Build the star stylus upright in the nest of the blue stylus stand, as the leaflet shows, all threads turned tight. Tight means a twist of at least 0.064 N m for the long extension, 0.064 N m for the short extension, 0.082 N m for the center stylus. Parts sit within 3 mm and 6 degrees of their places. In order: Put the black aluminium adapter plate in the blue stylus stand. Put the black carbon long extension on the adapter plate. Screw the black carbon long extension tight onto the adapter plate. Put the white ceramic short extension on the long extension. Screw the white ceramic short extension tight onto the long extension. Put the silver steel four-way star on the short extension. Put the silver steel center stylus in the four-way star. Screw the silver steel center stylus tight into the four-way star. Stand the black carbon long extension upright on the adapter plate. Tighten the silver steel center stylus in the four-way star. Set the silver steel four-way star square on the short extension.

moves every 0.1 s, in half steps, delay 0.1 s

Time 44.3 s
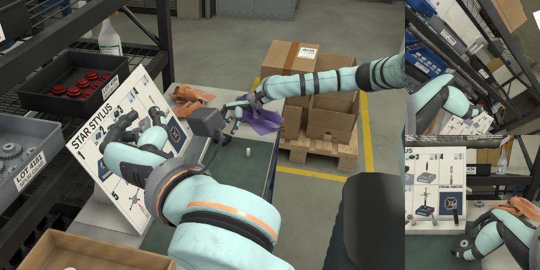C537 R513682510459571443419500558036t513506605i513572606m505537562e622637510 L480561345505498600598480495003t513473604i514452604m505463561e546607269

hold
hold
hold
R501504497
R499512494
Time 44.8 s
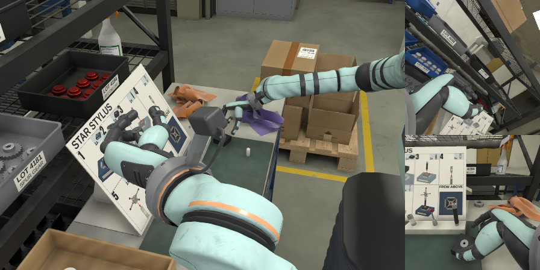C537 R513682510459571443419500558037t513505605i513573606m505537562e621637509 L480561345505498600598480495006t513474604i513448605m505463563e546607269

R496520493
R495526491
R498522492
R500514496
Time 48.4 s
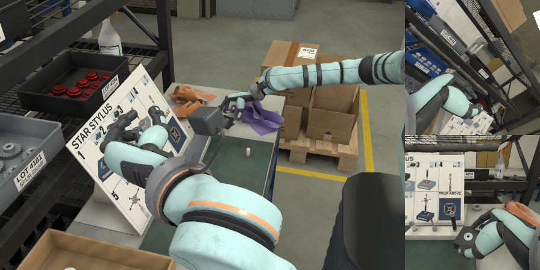C537 R514675510459571443418500558026t513513604i513564605m505538552e624633512 L480561345505498600598480495006t513474604i513448605m505463563e546607269

R493494428500492500500
R490494406500490500500
R487494397500488500500
R488494394500488500500
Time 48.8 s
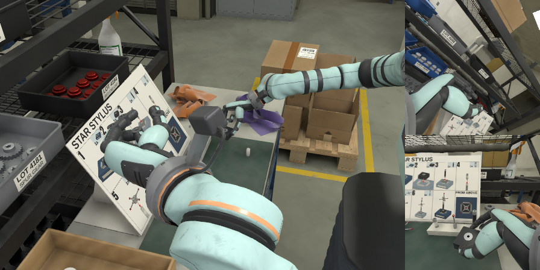C537 R512674491464571440414500552026t513513604i513564605m505538552e622636510 L480561345505498600598480495006t513474604i513448605m505463563e546607269

R489492396500488500500
R489492396498488501500
R489494396497488499500
R489492396499488498500
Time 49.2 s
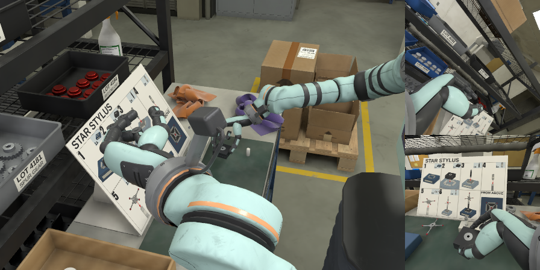C537 R509674468469571437410501544026t513513604i513564605m505538552e616644504 L480561345505498600598480495006t513474604i513448605m505463563e546607269

R489492396500488500500
R489494396500488500500
R489494396500488500500
R490494398500488500500
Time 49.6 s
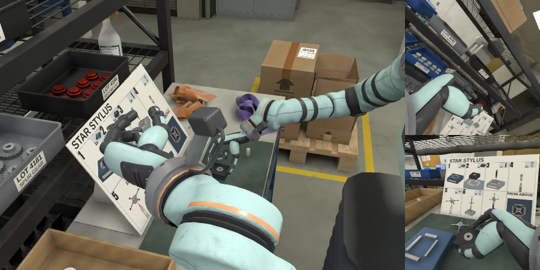C537 R506673444475571434407501536026t513513604i513564605m505538552e607652495 L480561345505498600598480495006t513474604i513448605m505463563e546607269

R489494400500488500500
R489496405500488500500
R493506428500492500500
R497518455500496500500
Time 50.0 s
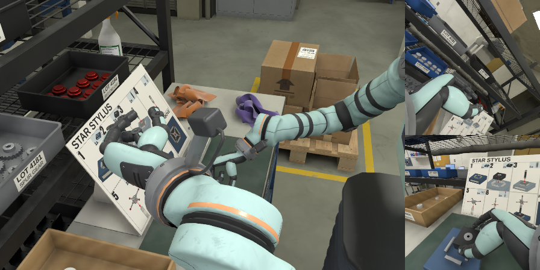C537 R504674424481572433404501529026t513513604i513564605m505538552e598657484 L480561345505498600598480495006t513474604i513448605m505463563e546607269

R501520481
R503516498
R504508502
hold
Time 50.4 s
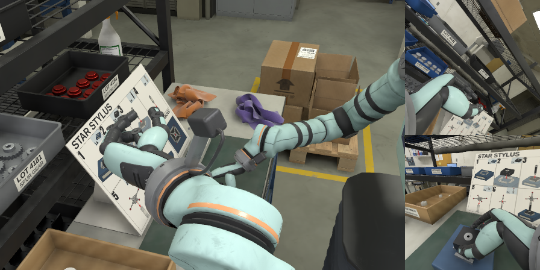C537 R504678422481571433404501528026t513513604i513564605m505538552e598658482 L480561345505498600598480495006t513474604i513448605m505463563e546607269

Rt502515498
hold
hold
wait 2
R502498503
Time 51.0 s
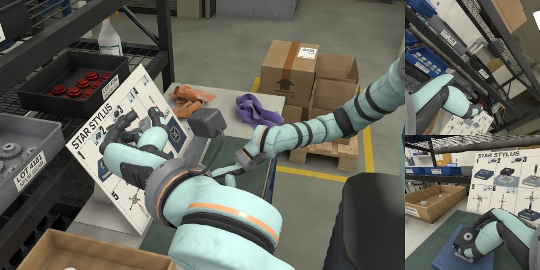C537 R504678422481572433404501528026t513513605i513564605m505538552e598658482 L480561345505498600598480495006t513474604i513448605m505463563e546607269

hold
hold
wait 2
R503500501501498502500
R503502501
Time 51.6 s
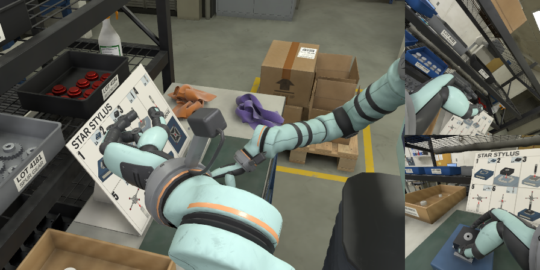C537 R504678422481572433404501527026t513513605i513564605m505538552e598658482 L480561345505498600598480495006t513474604i513448605m505463563e546607269

R501504502
R501508502
R503508501
R503506501
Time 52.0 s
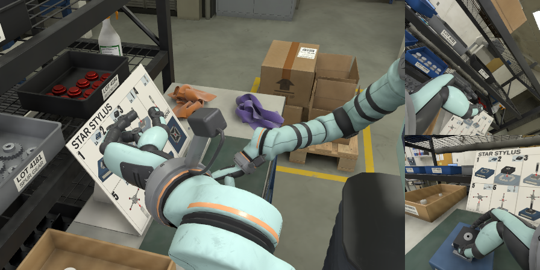C537 R504680422481572433404500527026t513513605i513564605m505538552e599659482 L480561345505498600598480495006t513474604i513448605m505463563e546607269

R504504502
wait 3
Rt501508499i500493499
Rt500501500i500500501
Rt500499500i500501500
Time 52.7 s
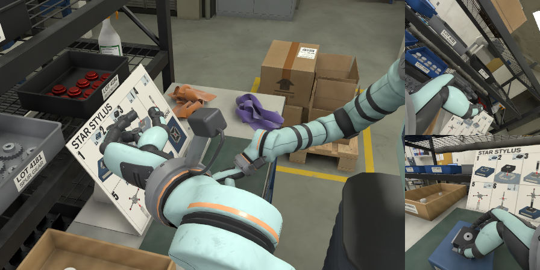C537 R504681422481572433404500527026t513513605i513565605m505538552e599659482 L480561345505498600598480495006t513474604i513448605m505463563e546607269

Rt500498500i500501500
Rt500498500i500501500
Rt500497500i500502500
Rt500493500i500507500m500499504
Rt500495500m500498506
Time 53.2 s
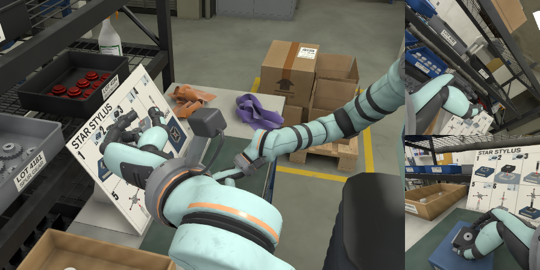C537 R504681422481572433404500527031t513510605i513567606m505538552e599659482 L480561345505498600598480495006t513474604i513448605m505463563e546607269

Rm500498506
Rm500500505
Rm500501504
Rm500501503
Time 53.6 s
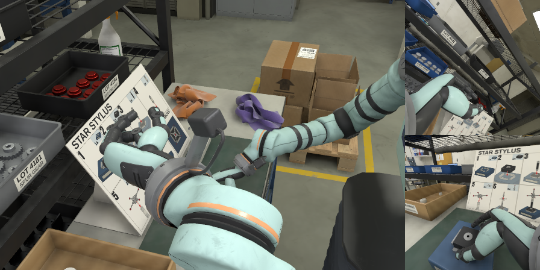C537 R504681422481572433404500527037t513505605i513573606m505536559e599659482 L480561345505498600598480495006t513474604i513448605m505463563e546607269

Rm500500502
hold
R502492503
R503482505
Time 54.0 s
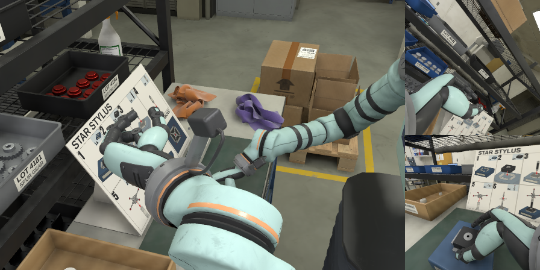C537 R504681422481572433404500527038t513505605i513573606m505536562e599659482 L480561345505498600598480495006t513474604i513448605m505463563e546607269

R505470509
R506458515
R507456517
R505464513
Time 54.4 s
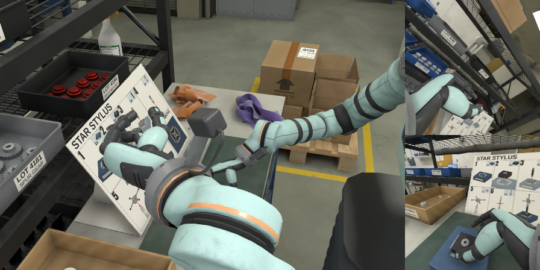C537 R505672425481572433404500527037t513505605i513573606m505536562e598656485 L480561345505498600598480495006t513474604i513448605m505463563e546607269

R505478509
hold
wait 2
Ri500501500m500500501
Rt499496500i502505500m499501510
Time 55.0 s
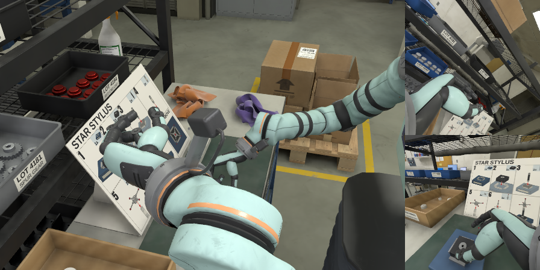C537 R505671426481572433404500527038t513505605i513573606m505536562e598656486 L480561345505498600598480495006t513474604i513448605m505463563e546607269

Rt499491500i504511500m499509527
Rt500487499i505513499m499533540
Rt500488499i505508500m501550533
Ri504506498m501540517
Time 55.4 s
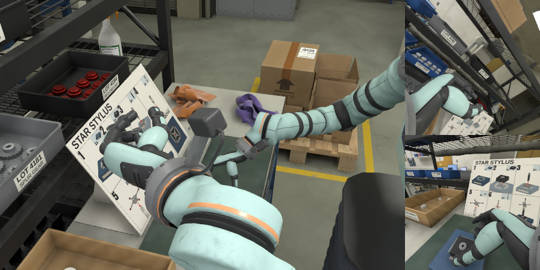C537 R505671426481572433404500527069t513493604i518587605m504562602e598656486 L480561345505498600598480495006t513474604i513448605m505463563e546607269

Ri502503499m501527503
hold
Rm500506500
hold
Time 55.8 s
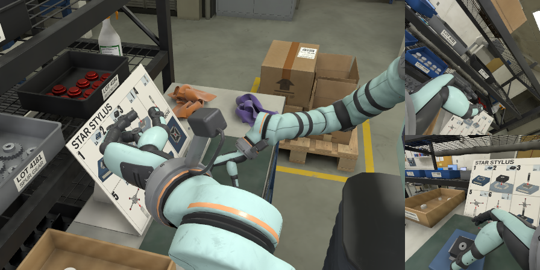C537 R505671426481572433404500527081t513490603i520587605m505589606e598656486 L480561345505498600598480495006t513474604i513448605m505463563e546607269

L504496502503500498500
L503496510508502491500
L504498516517506481500e494506506
L504498523530510471500e496506505
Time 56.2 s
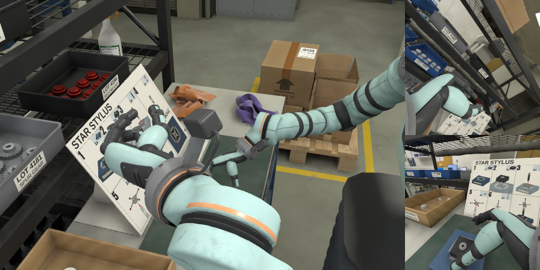C537 R505671426481572433404500527081t513490603i520588605m505589606e598655486 L480561347506491599596473491006t513474604i513448605m505463563e546608270

L504498530539512459500e494510506
L504498535548516447500e490514510
L500498537554518434500e490516510
L494502538561522421500e487518514
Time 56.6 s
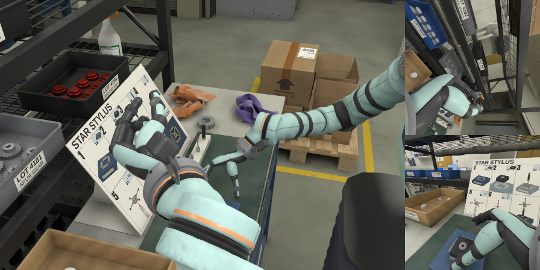C537 R505671426481572433404500527081t513490603i520588605m505589606e598655486 L480560353506454588576445466006t513474604i513448605m505463563e544611271

L487510537567524408500e487524517
L481518539570528397500e487522517
L476532539572532385500e484524521
L471546542573534375500e485526522
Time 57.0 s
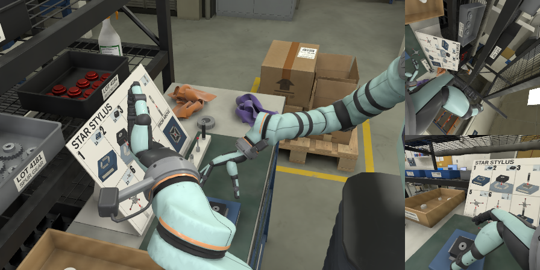C537 R505671426481572433404500527081t513490603i520588605m505589606e598656486 L474564361469422555514439422006t513474604i513448605m505463563e541616276

L468562548575534365500e483524523
L471582554573534359500
L477600560573534354500
L489610566569532352500
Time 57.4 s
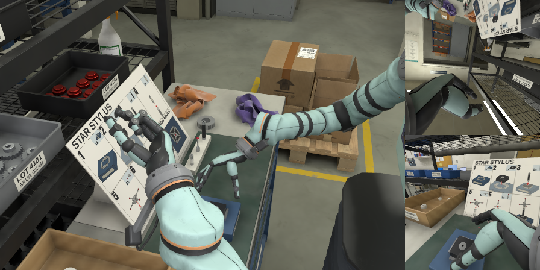C537 R505671426481572433404500527081t513490603i520588605m505589606e598656486 L464587373410475535459524412006t513474604i513448605m505463563e537622281

L503622570567528351500
L518630572562522351500e487518526
L535630572555516355500e486510524
L548624567548508362500e488510523
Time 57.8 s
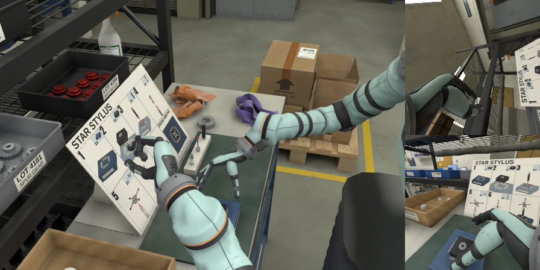C537 R505671426481572433404500527081t513490603i520588605m505589606e598655486 L468615388427544552504579439006t513474604i513448605m505463563e535627287

L560618560540500369500e488510523
L567608552532496378500e487508521
L569598544524492389500e489506520
L568584535516488403500e490506519
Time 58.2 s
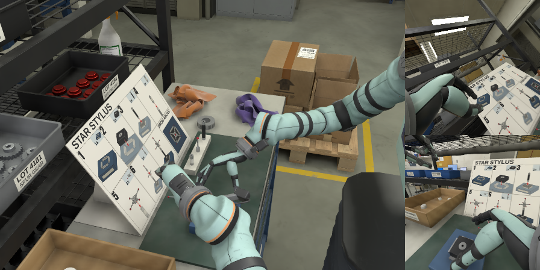C537 R505671426481572433404500527081t513490603i520588605m505589606e598656486 L483641400483572567574555460006t513474604i513448605m505463563e533630293

L564570528509488419500e491504517
L558558520505488433500e490502515
L547544514501490446500e493500511
L535530510499492462500e494500510
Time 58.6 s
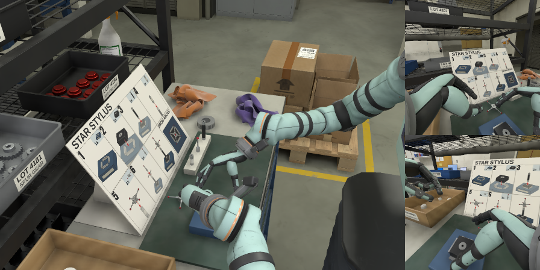C537 R505671426481572433404500527081t513490603i520588605m505589606e598656486 L496655405515568571595510470006t513474604i513448605m505463563e532632296

L523516503499496478500e496498505
L512504500499498491500
R502496499
L501496502500500500500
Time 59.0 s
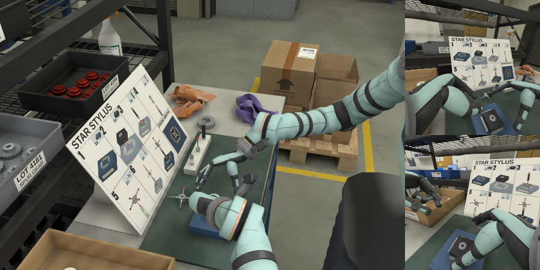C537 R505671426481572433404500527081t513490603i520588605m505589606e598656486 L499658406520567571596500473006t513474604i513448605m505463563e531632296

hold
hold
hold
R499494519504492502500t500508501i500496500m500496499 L505510504t500497500i500502500
R497492539512482505500t500514501i500490500m500491499 L507526512t500496500i500503500
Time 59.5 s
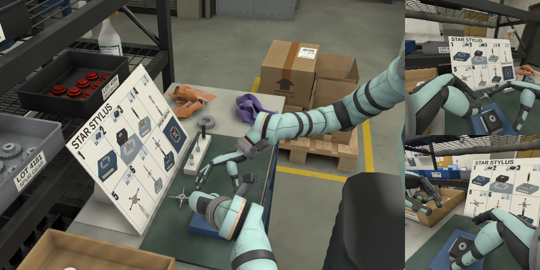C537 R505671426482572433403500526081t513490603i520587605m505589606e598654488 L499658406520567571596500473006t513474604i513448605m505463563e532633297

R494488566519474505500t500515501i501489500m500489500 L509544525t500498500i500502500
R490486587525466507500t500512500m500487500 L509558532t500497499i500503499m500500499
R488482597527462507500t500512500i500492499m500487500e486422564 L509560532t500499500i500501500
R489482598528462509500t500514500i500489500m500488500 L511556528t500498500i500502500
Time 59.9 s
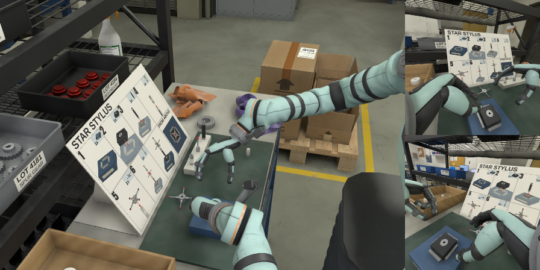C537 R503669442492581442400493504057t513506605i520575605m505576605e595639502 L501669412521567571596500472001t513470604i513451605m505463562e535642303

R490480596528462509500t500507500i500488500m500488500 L510540522t500494498i501506498m500500498
R489480594528460509500t500505500i500489500m500490500 L509528516t501488496i502511496m500500497
R489482594528460509500t500503500i500495500m500495500 L505518509t500501500i500499500m500500501
R491482593528462509500i500496500m500496500 L502512503t500499500i500501500m500500501
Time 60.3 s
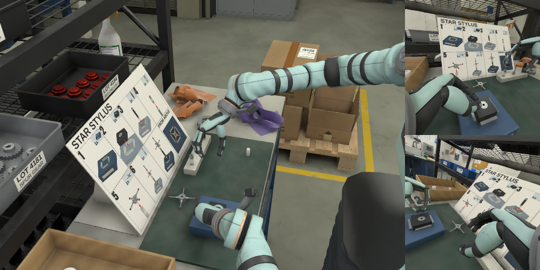C537 R500666464500592460405488473034t513516605i520562605m505562605e592628508 L502678417521567571596500472000t513465602i514456603m505463560e537647308

R491484593528462509500t500499500i500499500m500499500 L503508501t500502501i500498501m500500499
R491484593530460508500t500504499i500497499m500497499 Lt500499500i500501500
R490484591530460508500t500502500i500499500m500499500 L502502499t500494498i501506498m500500497
R489484589530462508500t500505500i500498500m500498500 Lt499493497i501508497m500500497
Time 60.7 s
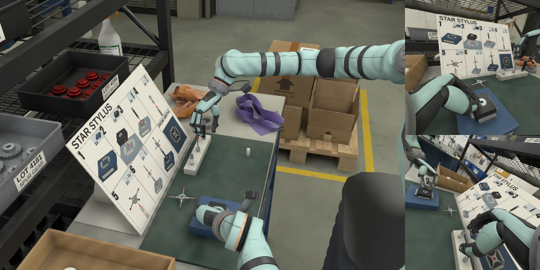C537 R498663486503598481418491443029t513518604i520559605m505559605e586622508 L502679417520567572596500473000t515466603i514455604m505463560e538647308

R493492580526468506500t501508499i500496500m500497500
R496502565522474506500t500499500i500501500m500501500 Lt499494498i501505498m500500497
R497512539515484503500 Lt499495498
R499516514507492500500 Lt499495499m500500498
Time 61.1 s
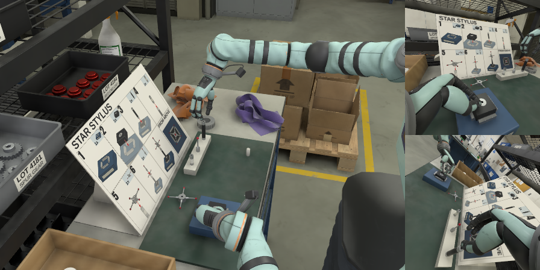C537 R496663503500600497433498425023t513522604i520558605m505558605e579619506 L502679417520567572596500473000t515465603i514457603m505463556e538647308

R501510502i500501500 Lt499496499i501504499m500500498
Li500504499m500500498
Li500504499m500500498
Lt498498499i500502499m500499498
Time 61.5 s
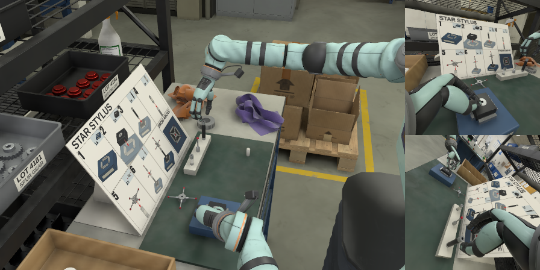C537 R496665504500600499435499424029t513519604i520560605m505560605e579619505 L502679417520567572596500473000t515465603i514456604m505463554e538647308

Lt499500500i500501500m500499500
Lt499501500i500499500m500500501
R501496497 Lt498502501i499498501m500501503
R500496496 Lm500501504
hold
Lm500500503
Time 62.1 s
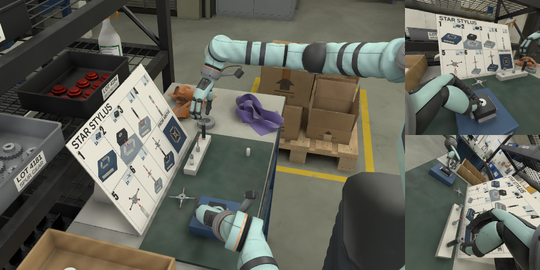C537 R496665504500600499435499424029t513519604i520560605m505560605e579619505 L502679417520567572596500473000t515466604i514456604m505463557e538647308

Lt498502501i499497501
Lm500500502
R502500499
R502508499 Lm500500502
R502516499 Li500497501
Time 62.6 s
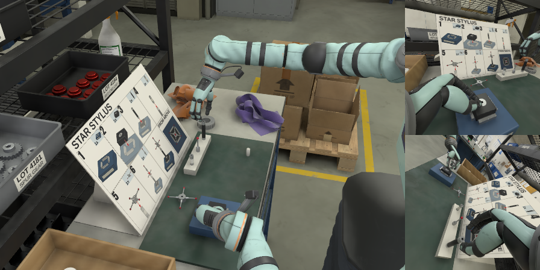C537 R496666504500600499435499424029t513519604i520560605m505560605e579620505 L502679417520567572596500473000t515466604i514456604m505463560e538647308

R502524499503500501500 Lt498503500
R502524499
R502516499 Lm500500501
R502508496
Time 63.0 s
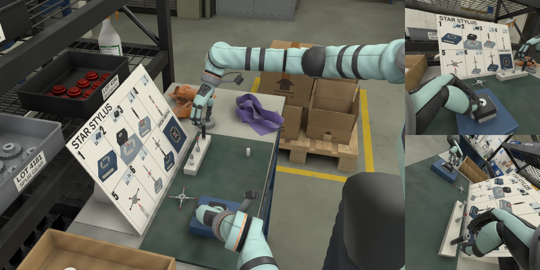C537 R496671504500600500435500424029t513519604i520560605m505560605e578622503 L502679417520567572596500473000t515467604i514455605m505463561e538647308

hold
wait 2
Rt500505500i500496500m500496500
hold
Rt500505500i500496500m500496500
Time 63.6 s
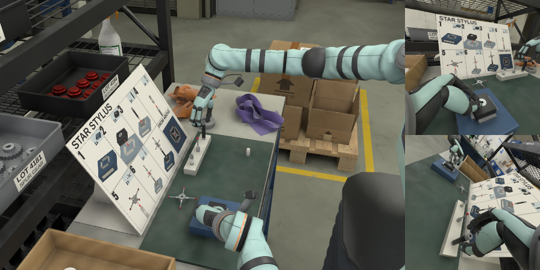C537 R496672504500600500435500424025t513521604i520558605m505558605e579622503 L502679417520567572596500473000t515467603i514455605m505463561e538647308

Rt500504500i500495500m500496500
Rt500504500m500496500
Ri500495500m500496500
Rt500504500i500495500m500496500
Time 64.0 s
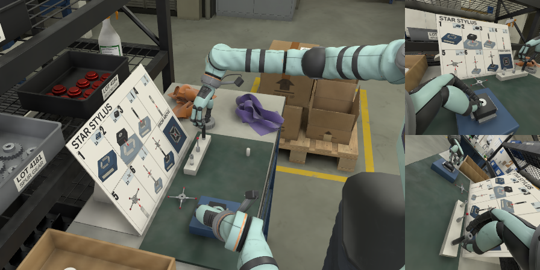C537 R496672504500600500435500424015t513526604i520553605m505553605e579622503 L502679417520567572596500473000t515467603i514455605m505463561e538647308

Rt500504500i500495500m500496500
Rt500504500i500495500m500496500
Rt500504500i500495500m500495500
Rt500499500i500497500m500495500
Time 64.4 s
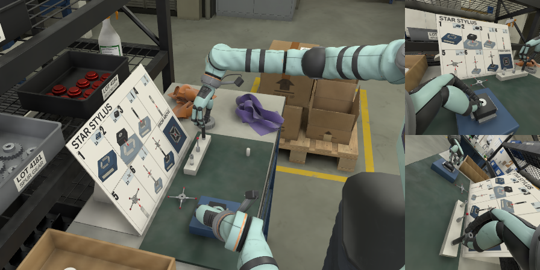C537 R496672504500600500435500424007t513529605i520548606m505549605e579622503 L502679417520567572596500473000t515467603i514455605m505463561e538647308

Rt500499500i499500500m500495500
R502498499t500506498i499497499m500499499
Rt501513496i499496498m500499498
Ri499495498
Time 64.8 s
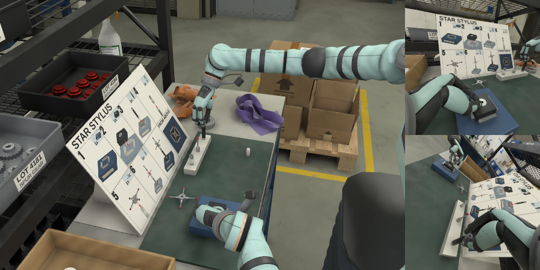C537 R496672504500600500435500424005t513529605i520546606m505546605e579622503 L502679417520567572596500473000t515467603i514455605m505463561e538647308

Ri499495498m500497498
R502494499t501509497m500496498
R502490499i499494498m500495498
R502480499
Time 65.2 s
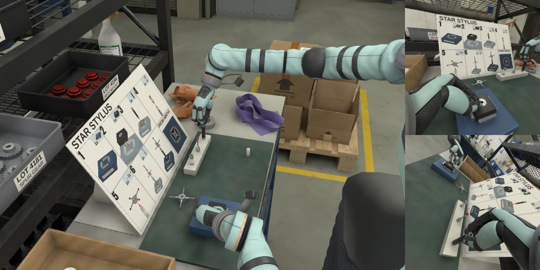C537 R496671504500600500435500424004t513531604i520547605m505548605e579622504 L502679417520567572596500473000t515467603i514455605m505463561e538647308

R502468499
R502464499
R502468499
R501478497
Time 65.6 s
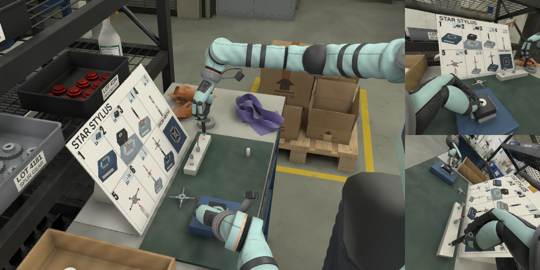C537 R496665504500600501435500424003t513531604i521546605m506548605e579619505 L502679417520567572596500473000t515467603i514455605m505463561e538647308

hold
hold
R502496499
hold
R502496487
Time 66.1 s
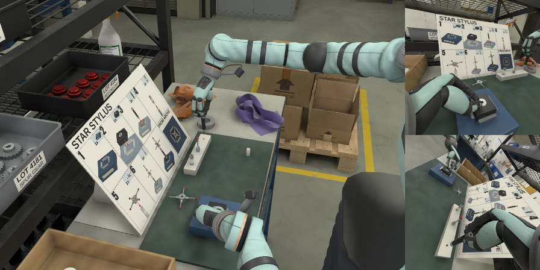C537 R496664504500600500435500424003t513531604i521546605m506548605e579619505 L502679417520567572596500473000t515467603i514455605m505463561e538647308

R504494467498496501500
R507492440498492501500
R509490412498488501500
R511488395498486501500t502511496m499494497
